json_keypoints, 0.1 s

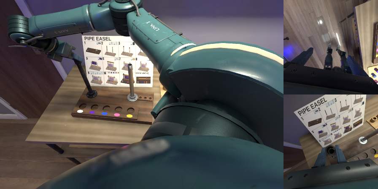R 592 -312 272, 14 -60 -79, -97 -23 0, 29. L 376 180 337, 0 0 -100, 0 -100 0, 110. Base. Head -56 48. Camera 73 -65 582, 37 -55 -74, -83 -56 0
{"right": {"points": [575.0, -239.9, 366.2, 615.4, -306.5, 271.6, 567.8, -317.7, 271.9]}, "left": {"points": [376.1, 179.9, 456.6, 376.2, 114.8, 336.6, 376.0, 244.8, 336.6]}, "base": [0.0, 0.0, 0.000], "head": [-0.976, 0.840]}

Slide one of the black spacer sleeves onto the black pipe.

{"right": {"points": [575.0, -239.8, 361.4, 601.3, -309.8, 267.0, 581.9, -314.3, 267.0]}, "left": {"points": [376.1, 179.9, 456.4, 376.2, 114.9, 336.4, 376.0, 244.8, 336.3]}, "base": [-0.1, 0.0, 0.000]}
